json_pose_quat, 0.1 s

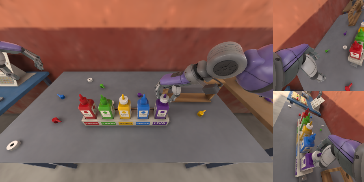R 437 -124 188, 0 -1 -100, 58 82 -1, 30, tips 15 25 124, 24 70 125, 6 69 125, -10 42 58. L 490 437 287, 0 0 -100, -86 50 0, 65, tips 15 -7 125, 21 -86 126, 4 -87 126, -12 -86 121. Base. Head 0 45. Camera 175 0 490, 71 0 -71, 0 -100 0
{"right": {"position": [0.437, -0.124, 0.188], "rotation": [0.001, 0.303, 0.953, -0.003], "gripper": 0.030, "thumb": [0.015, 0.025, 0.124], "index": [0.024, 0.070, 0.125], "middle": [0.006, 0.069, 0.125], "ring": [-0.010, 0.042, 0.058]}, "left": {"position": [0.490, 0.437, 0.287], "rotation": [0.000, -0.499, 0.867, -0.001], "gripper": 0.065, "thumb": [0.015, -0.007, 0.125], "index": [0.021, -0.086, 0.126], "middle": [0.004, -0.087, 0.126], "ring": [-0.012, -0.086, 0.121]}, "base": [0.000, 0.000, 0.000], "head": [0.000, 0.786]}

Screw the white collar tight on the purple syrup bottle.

{"right": {"position": [0.437, -0.124, 0.189], "rotation": [-0.001, 0.490, 0.872, 0.000], "gripper": 0.015, "thumb": [0.016, 0.039, 0.121], "index": [0.023, 0.062, 0.123], "middle": [0.006, 0.062, 0.123], "ring": [-0.010, 0.042, 0.057]}, "left": {"position": [0.491, 0.437, 0.287], "index": [0.021, -0.087, 0.126], "ring": [-0.012, -0.087, 0.121]}}
